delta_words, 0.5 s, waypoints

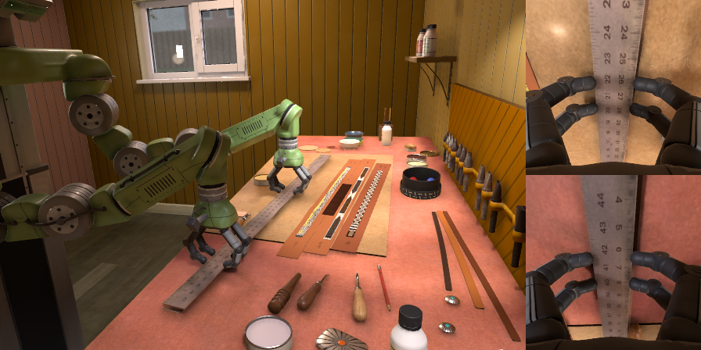R -113 420 745, 0 100 -1, -92 1 39, 40, tips 18 -29 131, 18 27 130, -18 27 130, -18 -29 131. L 68 420 1176, 0 100 0, -92 0 39, 40, tips 19 29 132, 18 -27 131, -18 -27 132, -18 29 131. Camera 433, -1 29 96, 100 4 0

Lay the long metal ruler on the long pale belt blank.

R left 1 down 6 away 1 tipaway 0 close 15t500506498i500491497m500491496r500510496 L left 1 down 6 near 1 tipaway 0 close 14t500493498i500510496m500510495r500489496
